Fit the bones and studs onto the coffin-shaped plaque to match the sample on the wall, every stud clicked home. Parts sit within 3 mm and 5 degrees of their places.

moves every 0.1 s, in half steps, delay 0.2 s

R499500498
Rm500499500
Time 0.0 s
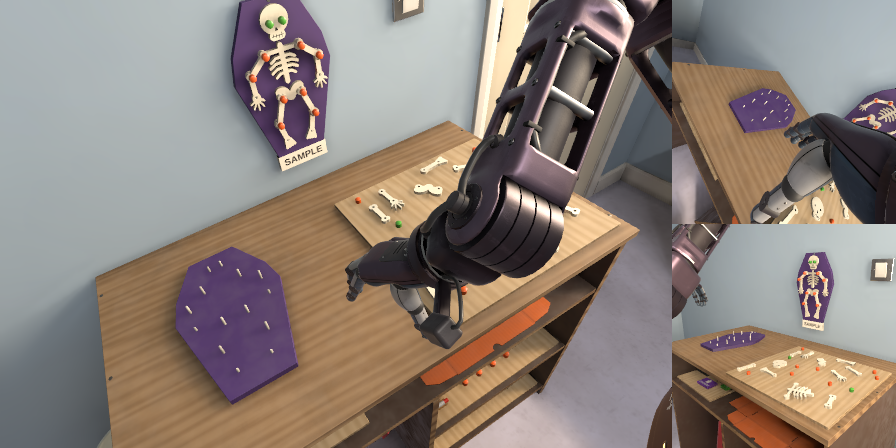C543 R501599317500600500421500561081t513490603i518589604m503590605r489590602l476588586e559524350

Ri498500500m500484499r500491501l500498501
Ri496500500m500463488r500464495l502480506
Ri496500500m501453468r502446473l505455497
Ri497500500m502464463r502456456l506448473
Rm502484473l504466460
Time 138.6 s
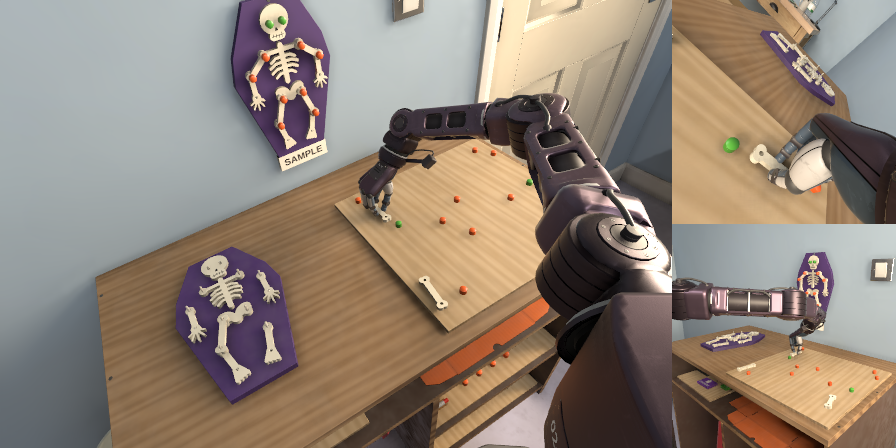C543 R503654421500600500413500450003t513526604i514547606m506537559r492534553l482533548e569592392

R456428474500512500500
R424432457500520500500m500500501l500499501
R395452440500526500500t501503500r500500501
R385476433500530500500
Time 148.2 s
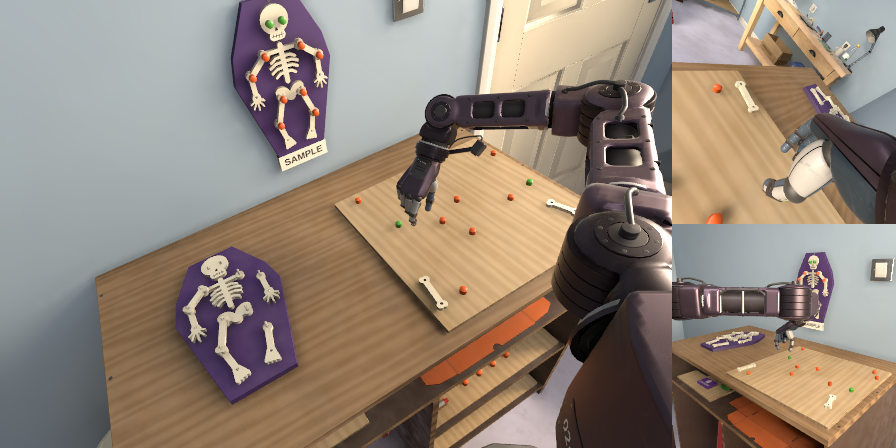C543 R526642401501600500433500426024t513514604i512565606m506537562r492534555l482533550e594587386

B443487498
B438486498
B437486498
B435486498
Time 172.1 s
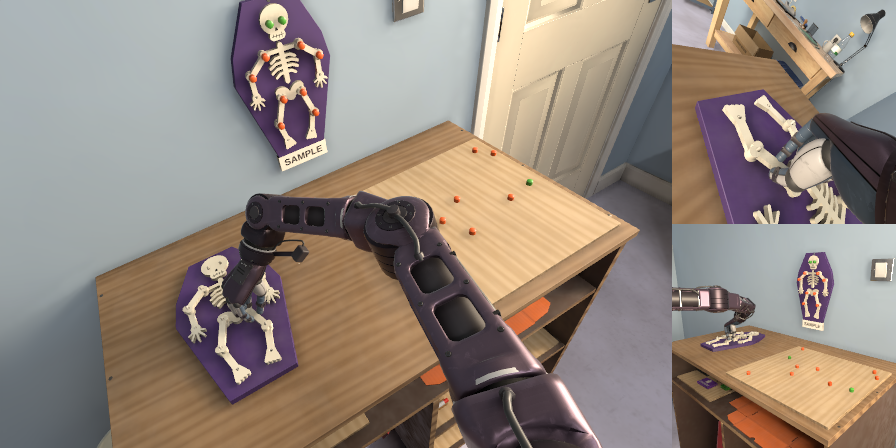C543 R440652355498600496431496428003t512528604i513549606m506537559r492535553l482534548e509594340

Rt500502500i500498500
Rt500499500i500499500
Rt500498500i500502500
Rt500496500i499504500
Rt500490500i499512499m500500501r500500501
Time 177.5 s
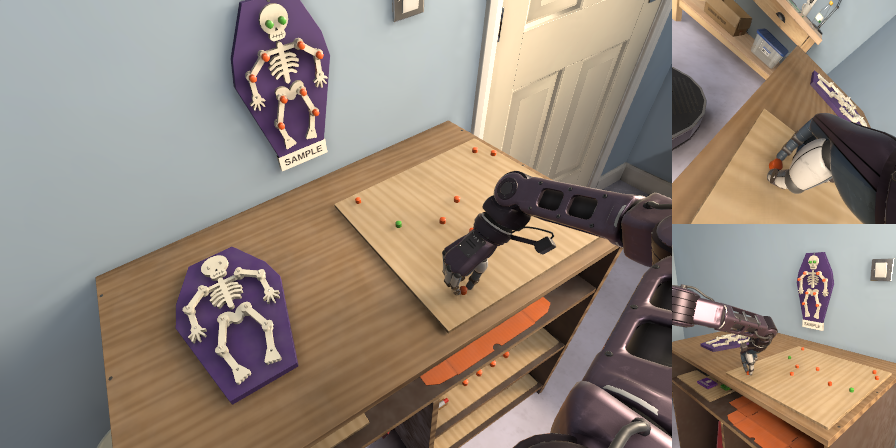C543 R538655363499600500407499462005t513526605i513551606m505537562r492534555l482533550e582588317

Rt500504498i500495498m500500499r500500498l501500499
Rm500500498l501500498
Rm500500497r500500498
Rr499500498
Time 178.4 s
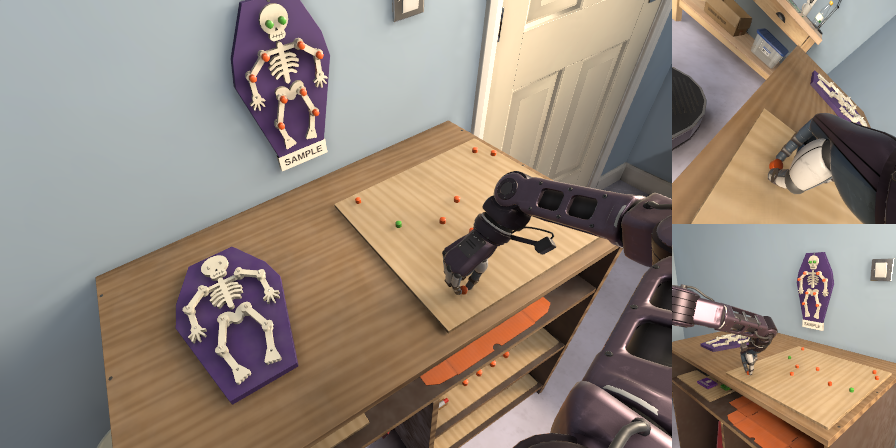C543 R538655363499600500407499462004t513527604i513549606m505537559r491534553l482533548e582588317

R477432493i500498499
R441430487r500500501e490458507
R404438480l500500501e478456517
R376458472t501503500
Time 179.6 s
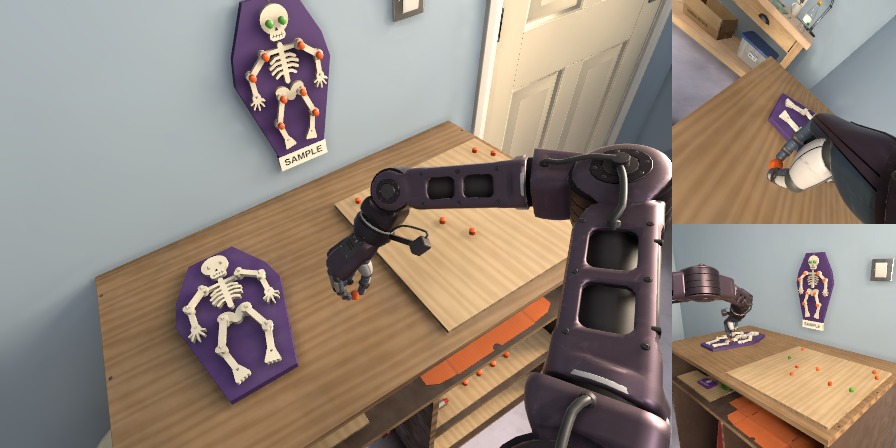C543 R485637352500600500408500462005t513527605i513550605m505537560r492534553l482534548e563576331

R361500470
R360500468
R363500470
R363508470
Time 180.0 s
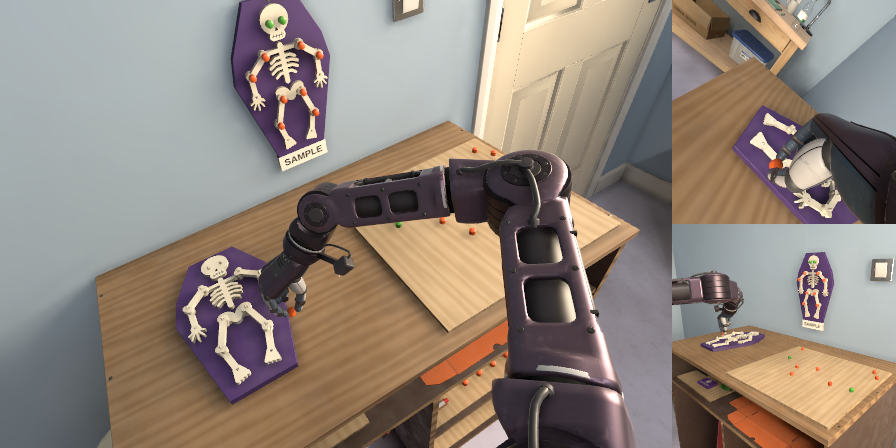C543 R458638346500600500408500462005t513527605i513550605m505537560r492534553l482534548e544581340

R372518473
R401532479
R434540485
R471532494503500501500
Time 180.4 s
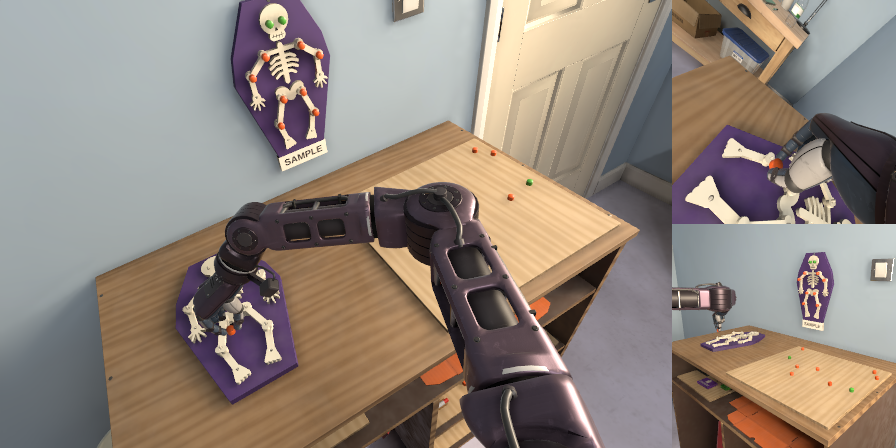C543 R432640340500600499408500462005t513527605i513550605m505537560r492534553l482534548e521591342

R491516497
hold
hold
hold
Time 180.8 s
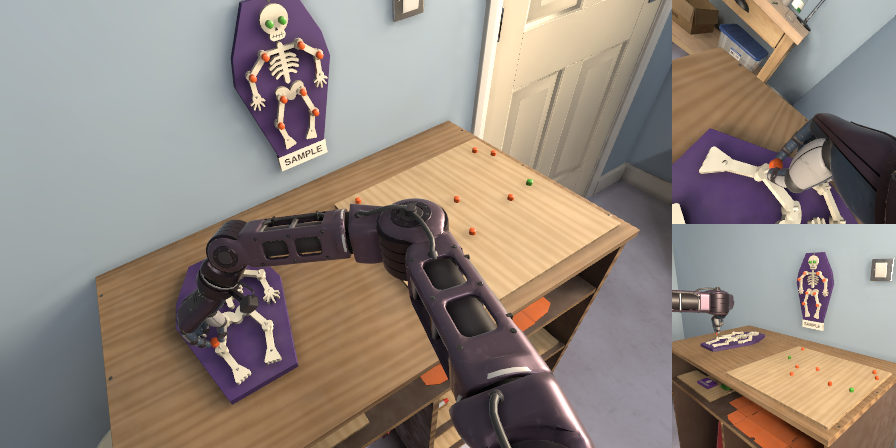C543 R426646339500600500408500462005t513527605i513550605m505537560r492534553l482534548e512595340

Rt499503499
hold
R504498499
hold
R504498499
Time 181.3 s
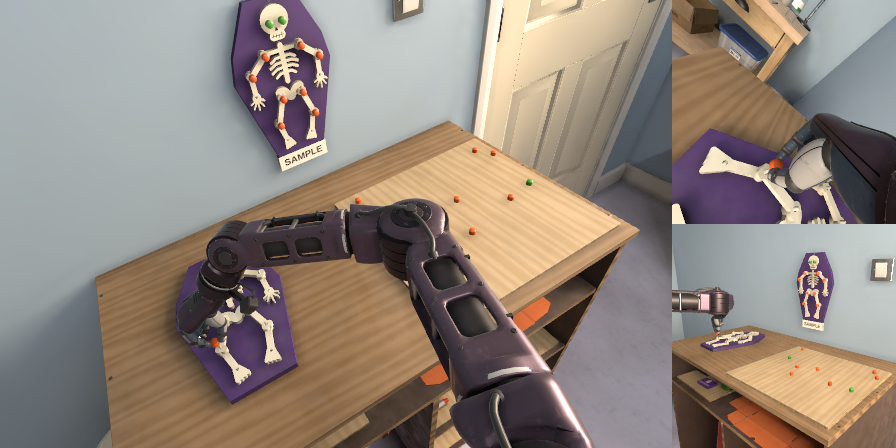C543 R426646339500600500408500462004t513527605i513550605m505537560r492534553l482534548e512595340

hold
hold
hold
R502508499
R502516499499498498500
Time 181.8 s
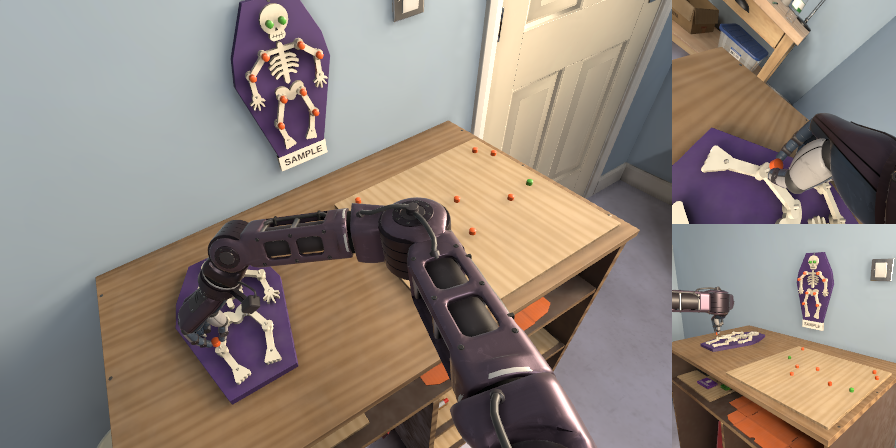C543 R427645339500600500408500462004t513527604i513550605m505537560r492534553l482534548e512595340

R502520499
R501516497
R501510497
hold
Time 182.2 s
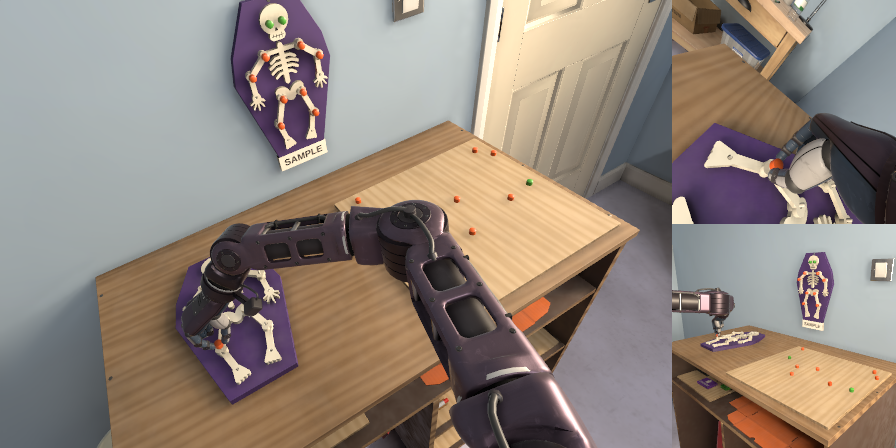C543 R427648340501600500408500461004t513527604i513550605m505537560r492534553l482534548e512596340

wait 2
Rt500501500i500499500
Rt500499500i500499500
Rt500498500i500502500
Rt500496500i500504500
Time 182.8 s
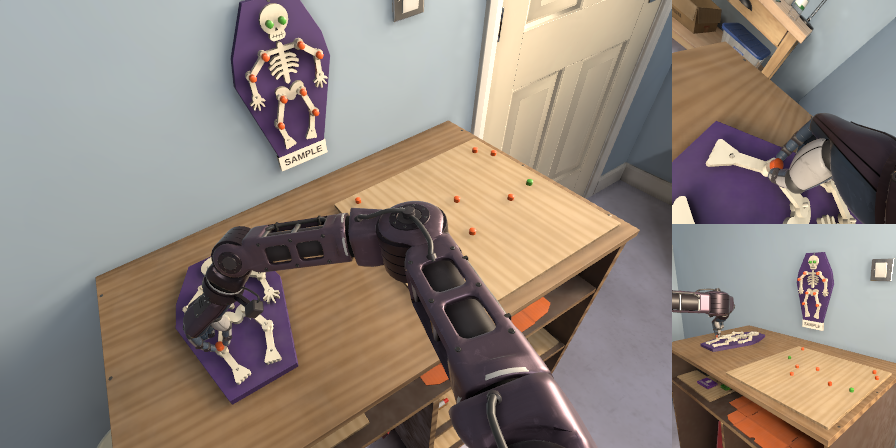C543 R427649340501600500408500461005t512527604i513550606m505537560r492534553l482534548e512596340

Rt500490500i500512500m500500501r500500501
Ri499512500l500500501
Rt500493500m500500501r500500502
Rm500500501
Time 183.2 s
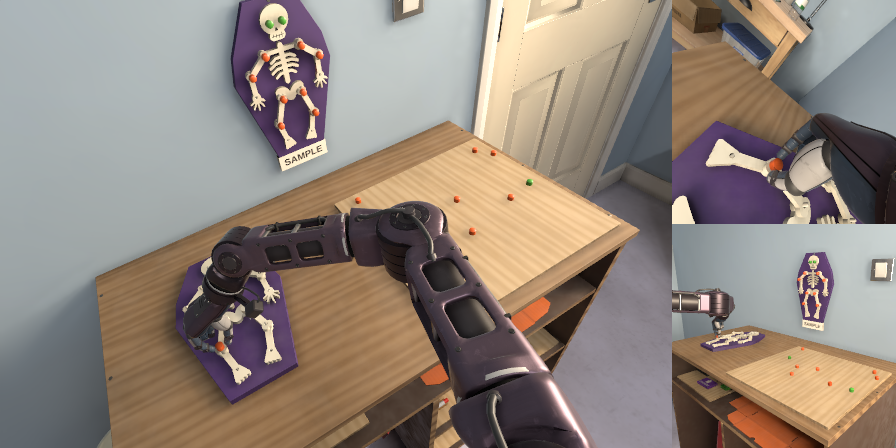C543 R427649340501600500408500461011t512522605i513555606m505537560r492534553l482534548e512596340

hold
Rm500500501l500500501
R499490498i500499500
R499474498
R516456505500504500500l501499500
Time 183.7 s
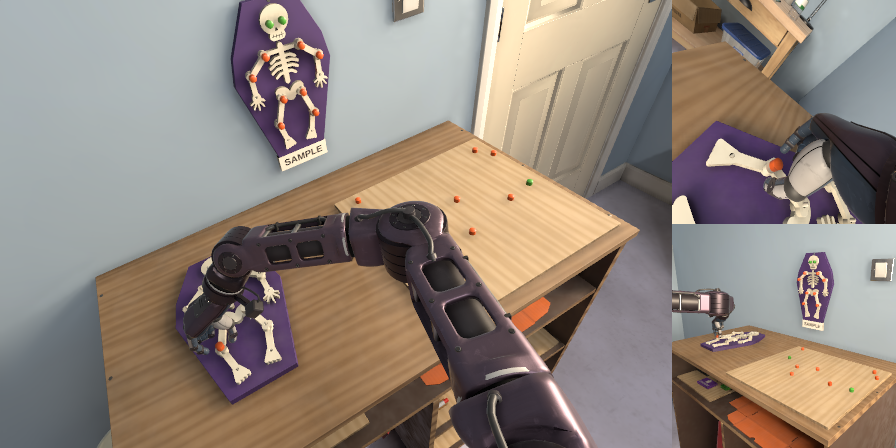C543 R427649340501600500408500461022t512516605i512564606m505537562r492534555l482534549e512596340

R546442519500512500500
R581446538500520500500
R608464550500526500500
R625482557500530500500
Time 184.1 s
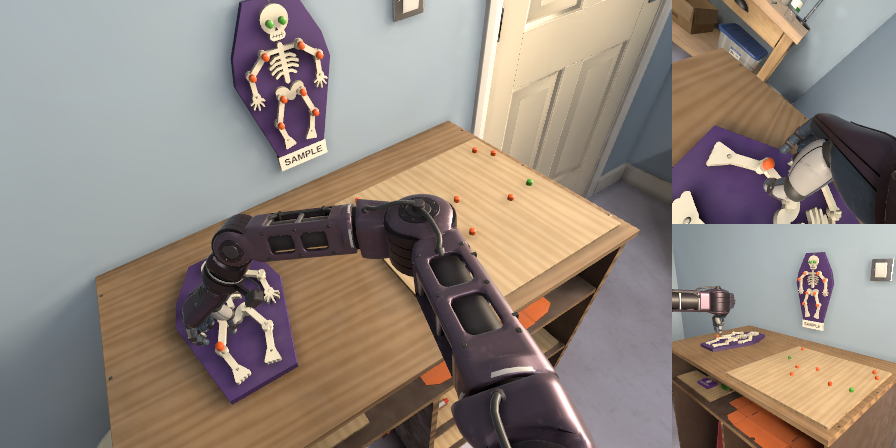C543 R432641342500600500406500466022t512515605i513563606m505537562r492534555l482533550e521591342

R630492560500530500500e617446486
R630496562500530500500e608450477
R628500561500530500500e598462471
R626500561499532498500
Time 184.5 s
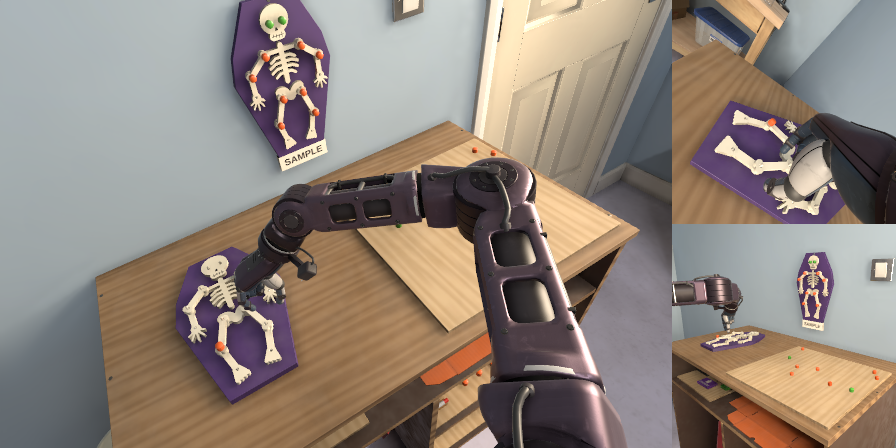C543 R453637352500600500402500483022t512515605i513563606m505537562r492534555l482533550e538582341

R625498559500532500500
R629500562499532498500
R629500562499530498500
R626500561499530498500
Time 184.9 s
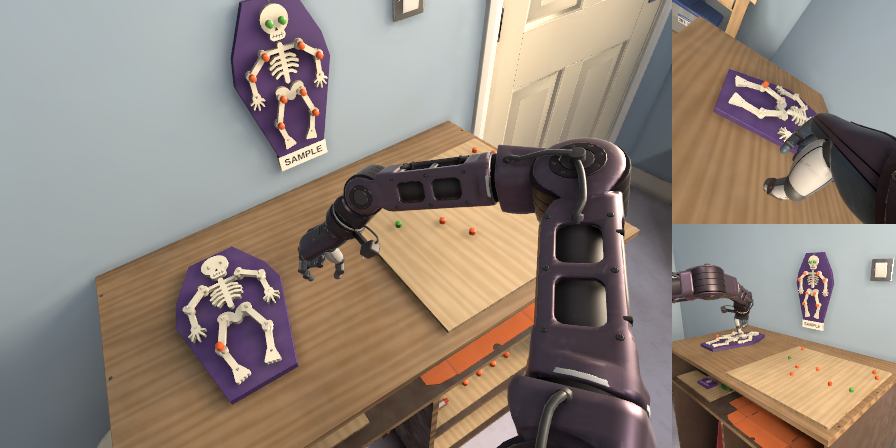C543 R478637364500600500400500504022t512515605i513563606m505537562r492534555l482533550e557575334

R626498561500530500500
R629498562502532499500
R629498562502532499500
R626500561499532498500
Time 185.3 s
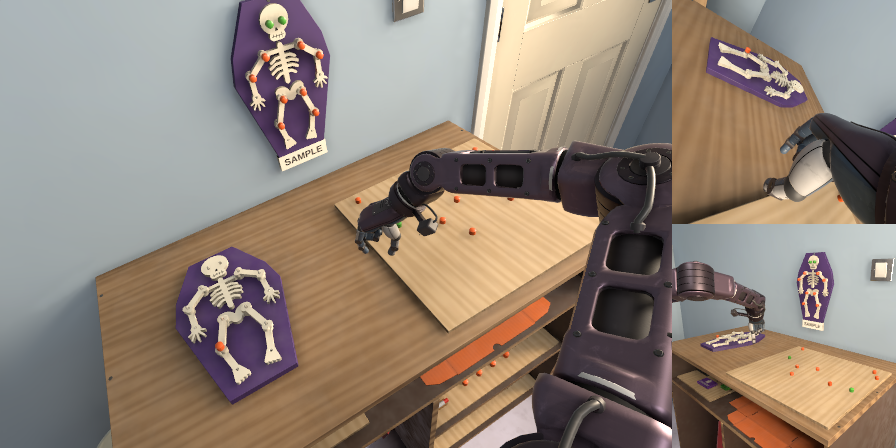C543 R504637377500600500403500524022t512515605i513563606m505537562r492534555l482533550e570575327

R624500562499530498500
R624506562501530497500
R622516560502530499500
R602532550502526499500
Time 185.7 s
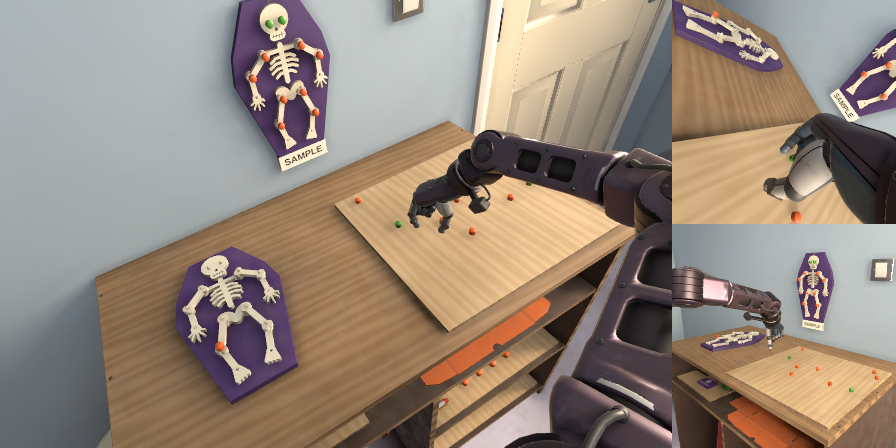C543 R529637389500600499410500544022t512515605i513563606m505537562r492534555l482533550e577578322

R570546535501518497500e486538515
R535544518501510497500
R513526507
R500510500
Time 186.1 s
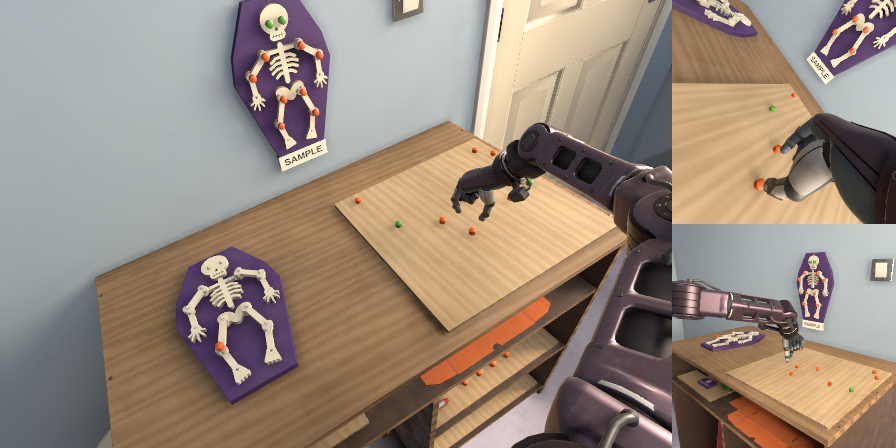C543 R550643399499600500419499559022t512515605i513563606m505537562r492534555l482533550e577586323

hold
hold
hold
hold
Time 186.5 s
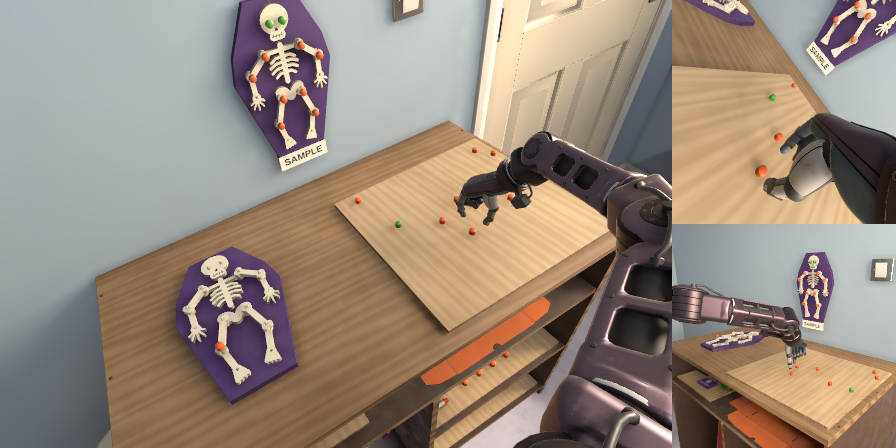C543 R552647400500600500420500561022t512515605i513563606m505537562r492534555l482533550e576588323

hold
R497498497
R494498495
hold
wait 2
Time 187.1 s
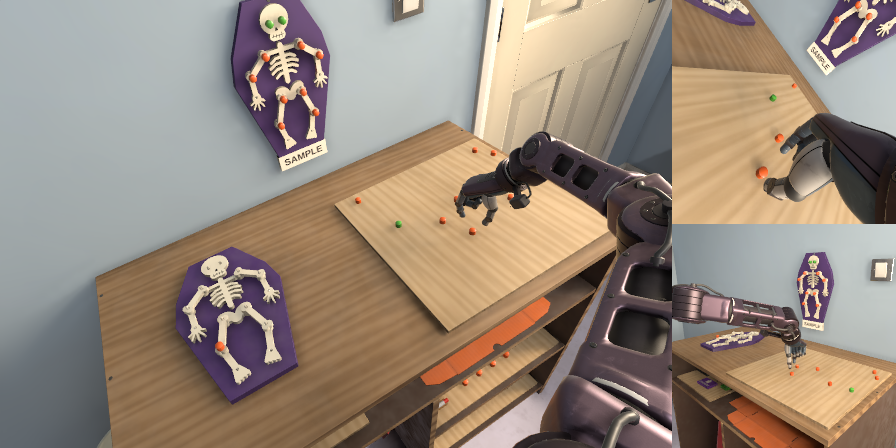C543 R551647400500600500420500561022t512515605i513563606m505537562r492534555l482533550e576588323

R499512498t500505500i500494500
R501526497
R499538498498502501500t500505500i500493500
R497540499t500505500i500493500
R497528499t500505500i500493500
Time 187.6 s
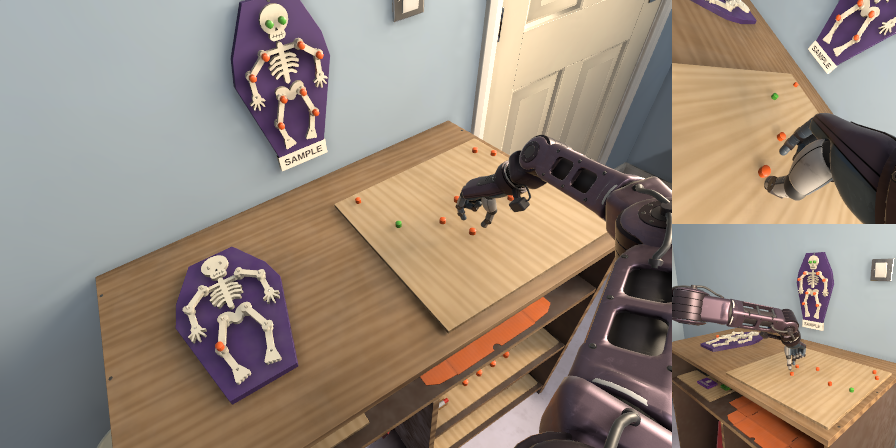C543 R552649400500600500420500561017t512519605i513559606m505537562r492534555l482533550e576590323

R499512496t500505500i500493500
Rt500504500i501493500
Rt500505500i501493500
Rt500501500
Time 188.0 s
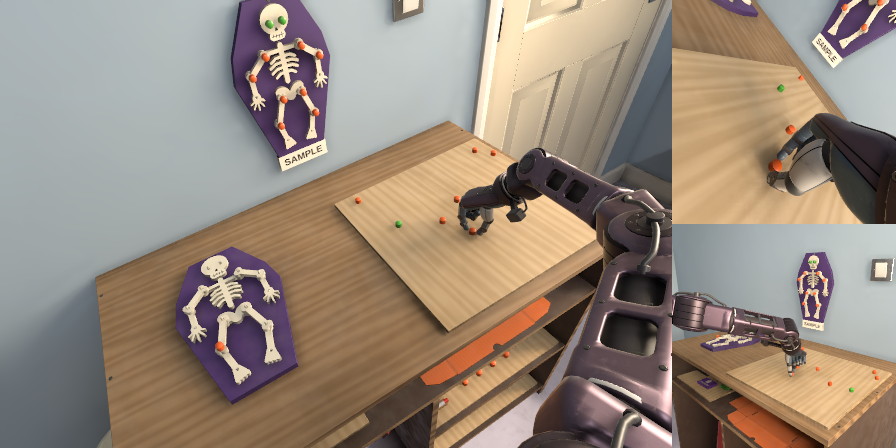C543 R552655400500600500421500561008t512524605i513551606m505537562r492534555l482533550e575594324

Rt501505499i501494498m500500499
Rm500500498r500500498l500500499
Rt501509498i501493498m500500497l500500498
Rr500500498
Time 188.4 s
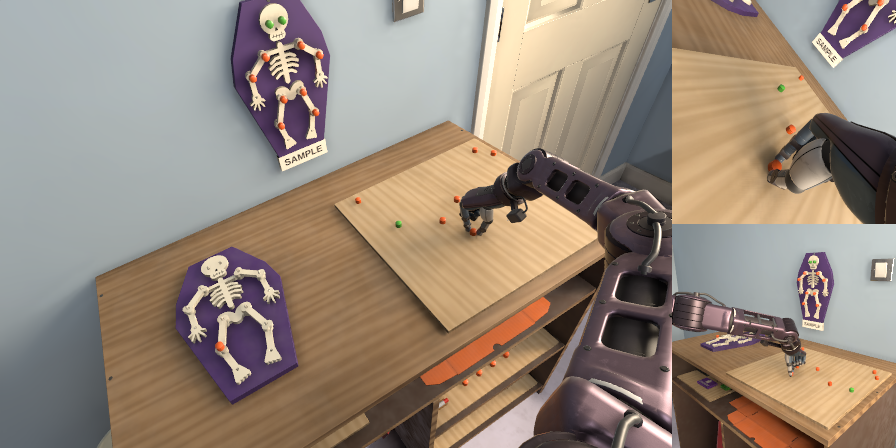C543 R552655400500600500421500561005t512525605i513548607m505537562r492534555l482533550e575593324

hold
hold
hold
R497486499t500506499m500500499r500500499l500501499
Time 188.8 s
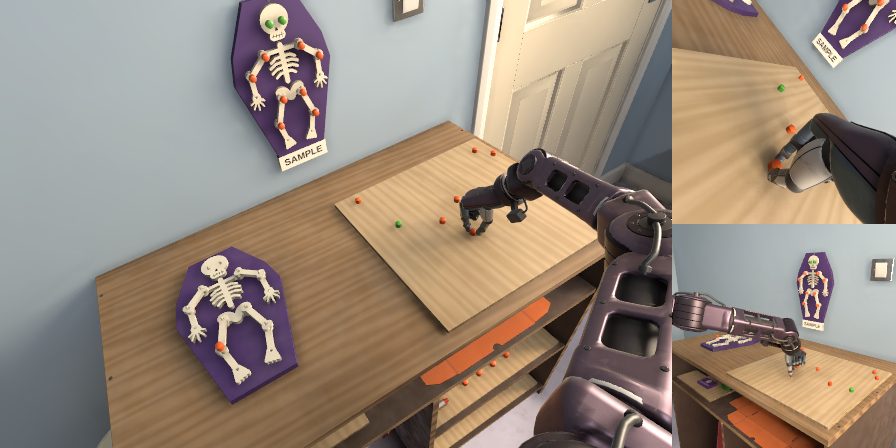C543 R552655400500600500421500561004t513526605i513548607m505537559r492534553l482533548e575593324

R497470499
R492450496502498499500
R482436491502496499500i501494498m500500501
R452428479500488500500l500500501e505448494
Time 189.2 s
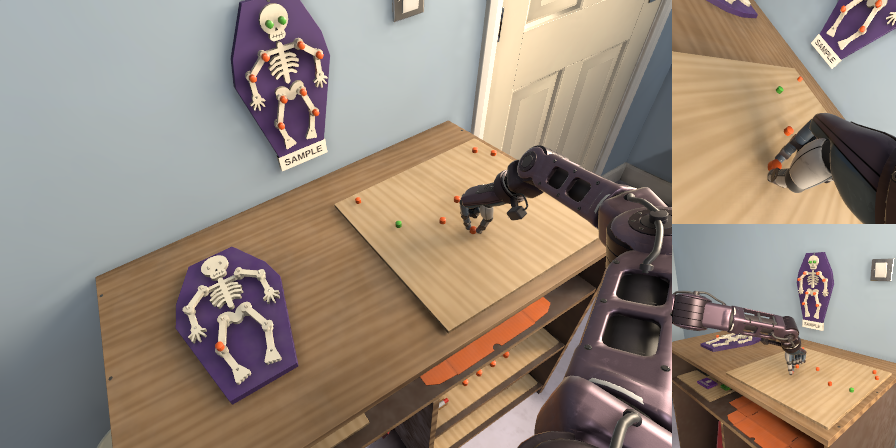C543 R552653400500600499421500561004t512526605i513548607m505537558r492534552l482534547e575592324

R416434467500480500500r500500501e498446501
R386454458500474500500e489454505
R374476453500472500500t501506499
R372492452498470501500
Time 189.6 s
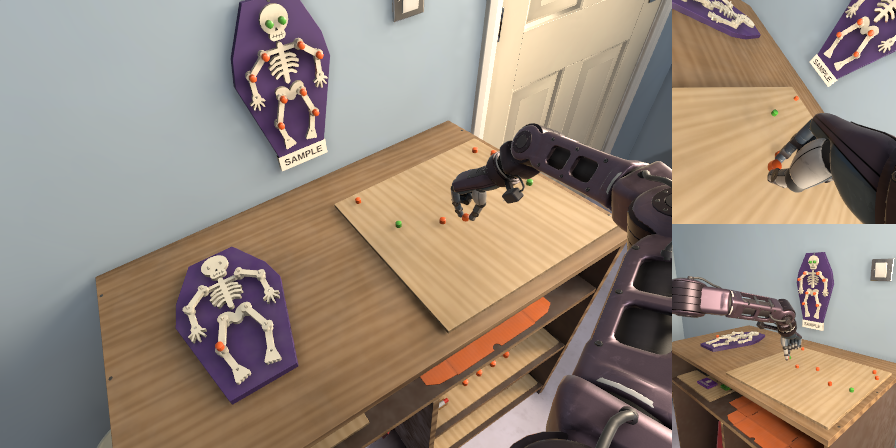C543 R543640397500600500417500555004t512526605i513548606m505537559r492534552l482534547e577582322

R369498451498468501500
R369500451500468500500
R369500451501470502500
R369498451501470502500
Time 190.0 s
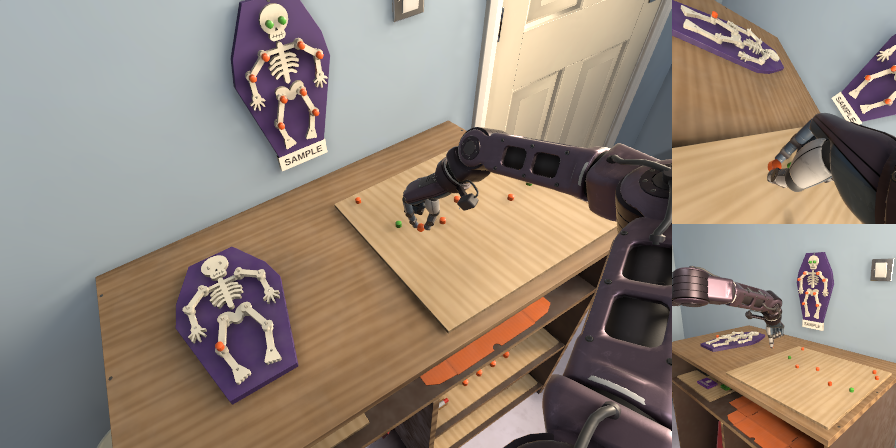C543 R519637388500600500407501538005t512525606i513547606m505537559r492534553l482534548e572577325

R370498453500470500500
R369500451500470500500
R369500451500470500500
R372500452501470502500
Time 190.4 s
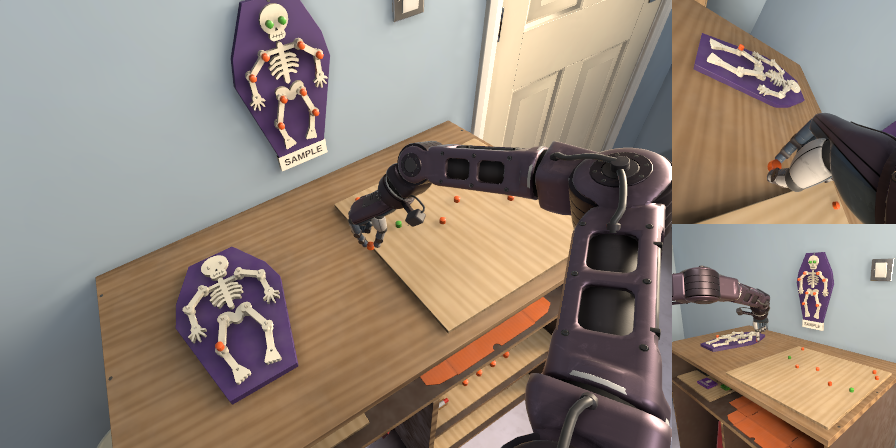C543 R493637379500600500402500518005t512525606i513547606m505537559r492534553l482534548e562577332

R372498452501470502500
R371500450500470500500
R369500451500470500500
R369500451500470500500
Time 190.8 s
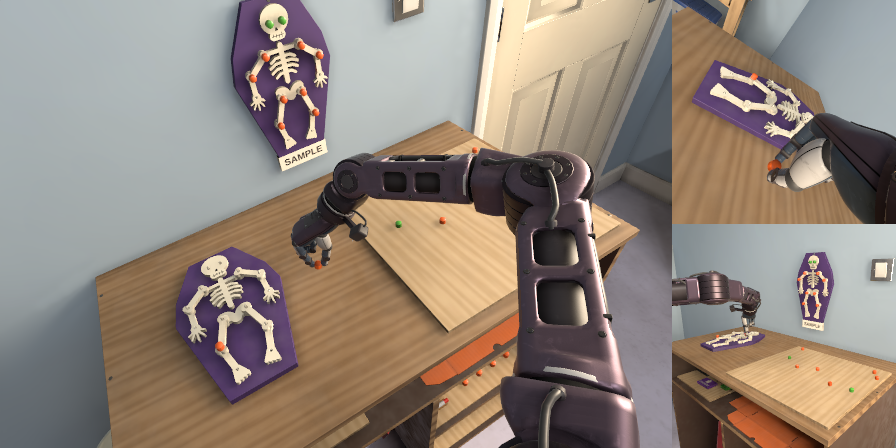C543 R468637370500600500400500497005t512525606i513547606m505537559r492534553l482534548e547581339

R372500452501470502500
R374508451501470502500
R383520455501472502500
R413534464503480501500
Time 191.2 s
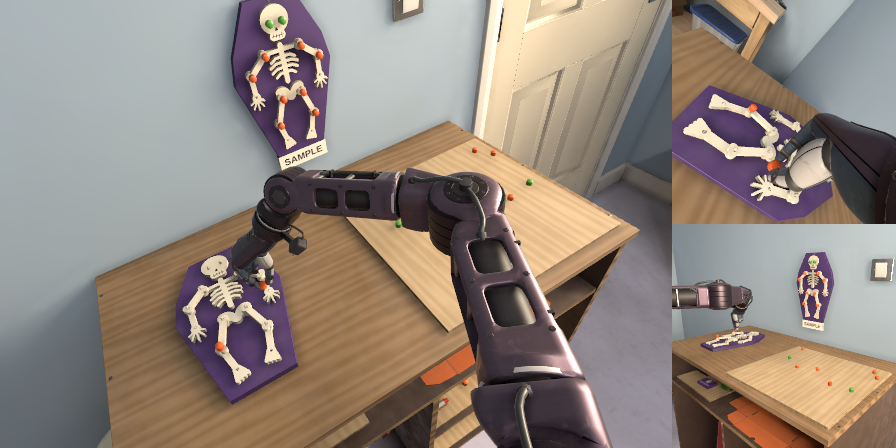C543 R443638361501600500403500477005t512525606i513547606m505537559r492534553l482534548e525589342

R447540477502488499500
R478530490
R492514496501498502500
hold
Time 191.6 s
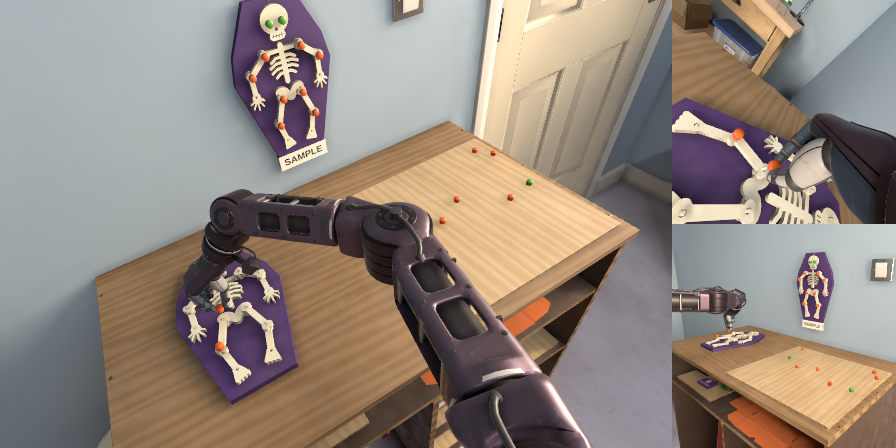C543 R424643355500600500407500462005t512525606i513547606m505537559r492534553l482534548e506596339

hold
hold
hold
hold
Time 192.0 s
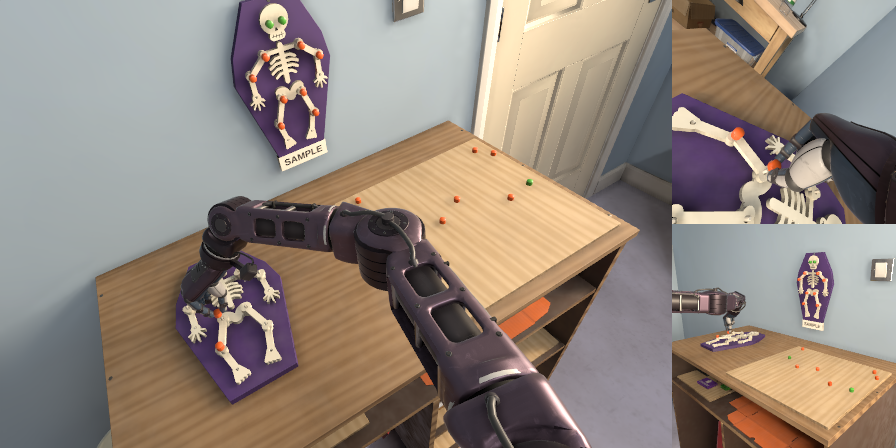C543 R423645354500600500408500462005t512525606i513547606m505537559r492534553l482534548e504597338

R504498499
R506498498
hold
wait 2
R499508498499500498500
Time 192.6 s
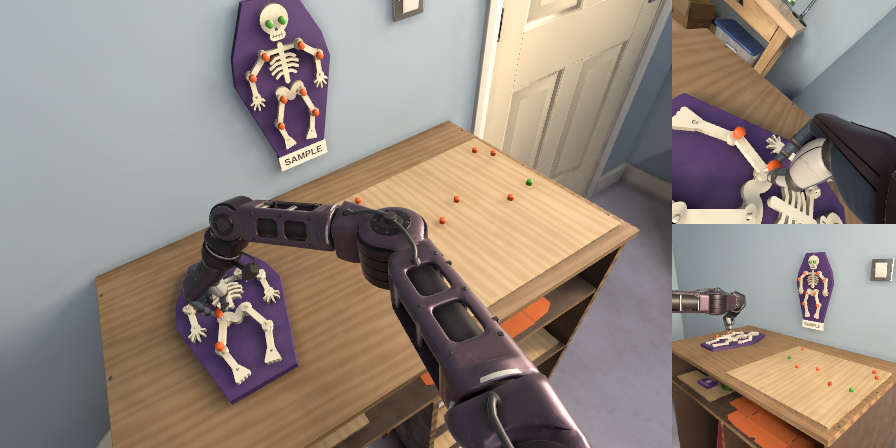C543 R424645354500600500408500462005t512525606i513547606m505537559r492534553l482534548e505596339

R500516500
R499518498
R499514498
R499510498
hold
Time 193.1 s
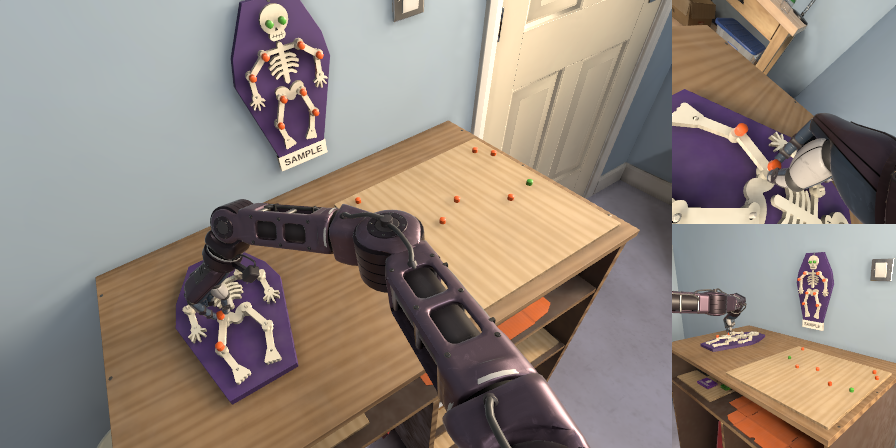C543 R424648355501600500408500462005t512525606i513547606m505537559r492534553l482534548e504597338

hold
R501500497
hold
hold
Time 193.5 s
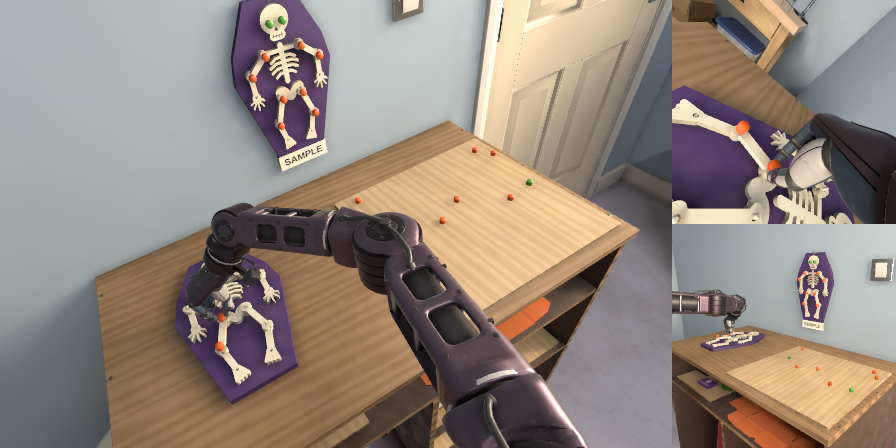C543 R424649355500600500408500462005t512525606i513547606m505537559r492534553l482534548e503598338

Rt501505499i501496499
Rt500502500i500499500
Rt500499500i500501500
Rt500496500i499503500
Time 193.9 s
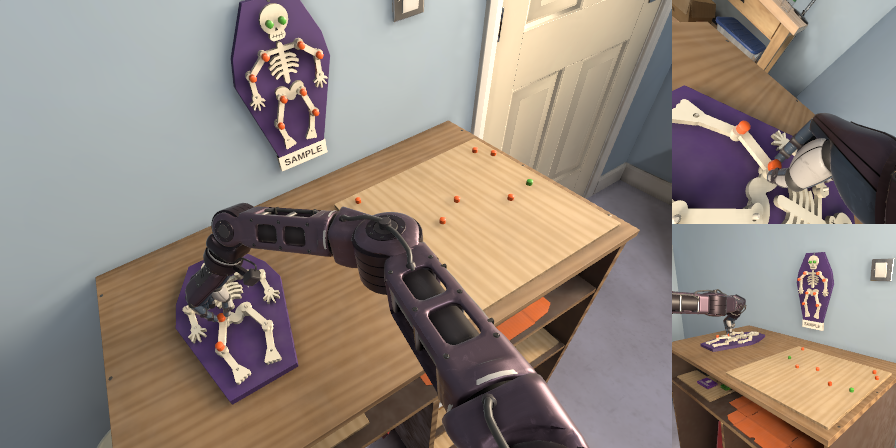C543 R424649355500600500408500462005t512525606i514547606m505537559r492534553l482534548e504598338

Rt500494499i499505499
Rt500486498i499517498m500500501r500500501l500500501
Rt500490499m500500502r500500502
Ri500512500l500499502
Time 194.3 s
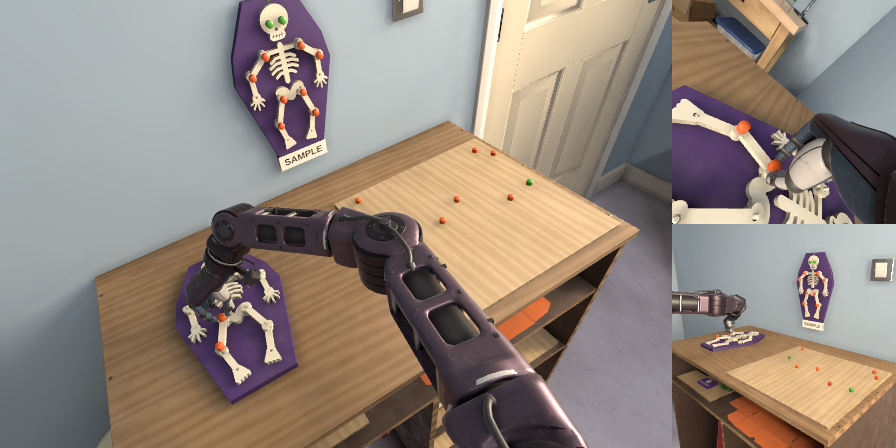C543 R424650355501600500408500462009t512522606i513550606m505537559r492534553l482534548e504598338

Rt500499500l500500501
Rm500500501r500500501l501500501
R501494497i500499500
R501482497l501499500
R506464500
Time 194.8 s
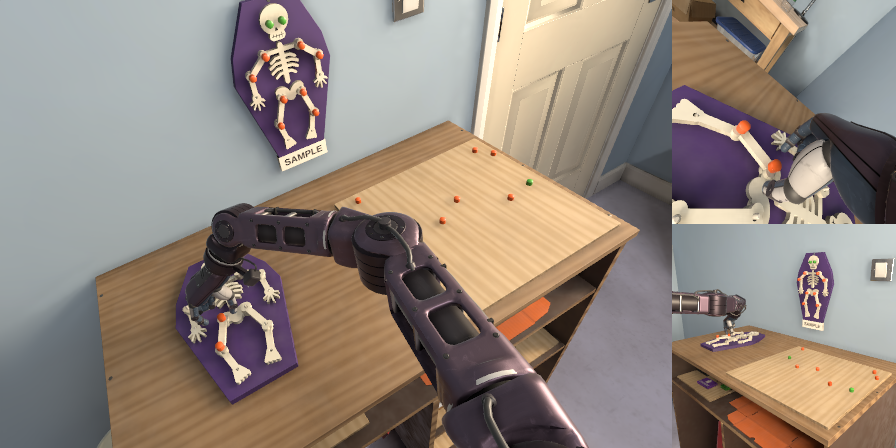C543 R424650355501600500408500462026t512513604i513566606m505537561r492534555l482533550e504598338

R530448516500508500500
R560440531500516500500
R595454550500524500500
R615474560500528500500
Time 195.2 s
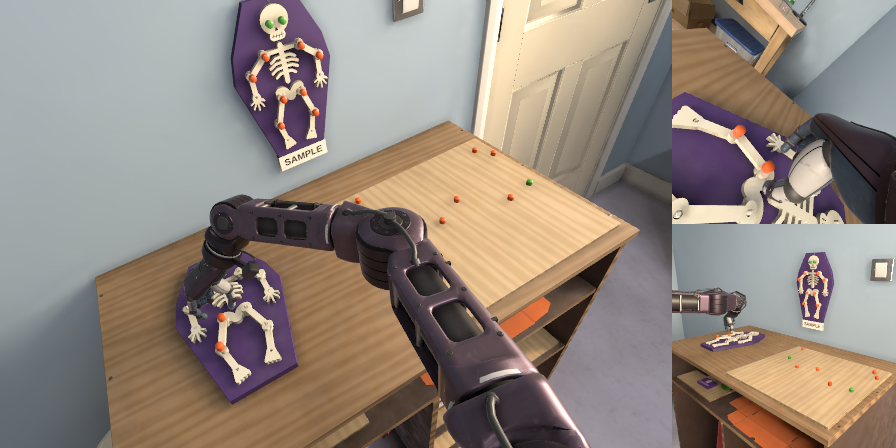C543 R425644356501600500407500463026t512513604i513565605m505537562r492534555l483533550e506596339

R624488568500532500500
R624496568500532500500
R624498568500532500500
R624498568500532500500e581468489
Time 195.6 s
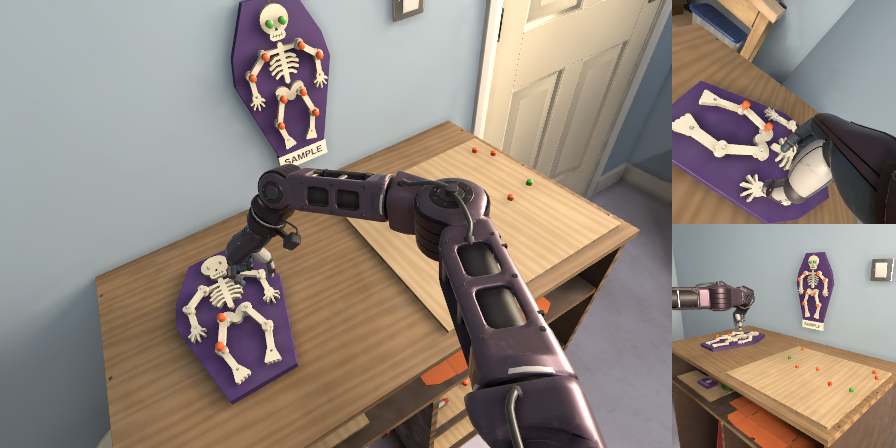C543 R446638367500600500402500481026t512513604i513565605m505537562r492534555l483532550e526589342

R625498570500532500500e573478486
R622500569500532500500
R622500569499532498500
R624500568499532498500
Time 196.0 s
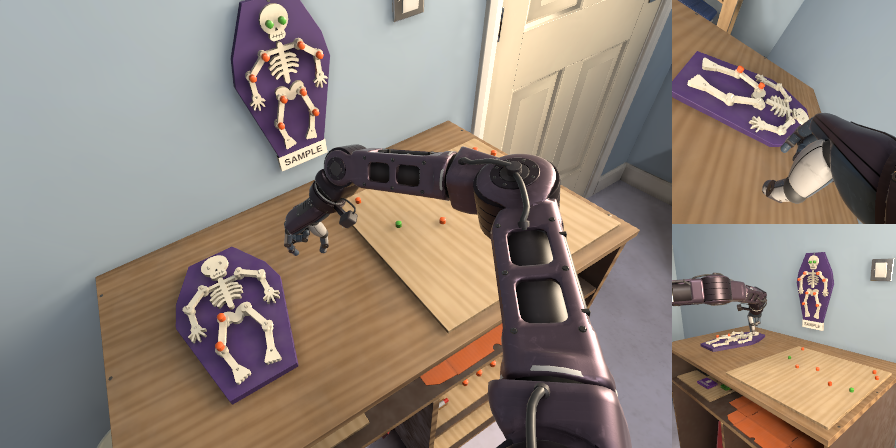C543 R471637381500600500400500503026t512513604i513565605m505537562r492534555l483532550e543582340

R621502567502532499500
R616506564502532499500
R596514554502526499500
R568522537499518498500
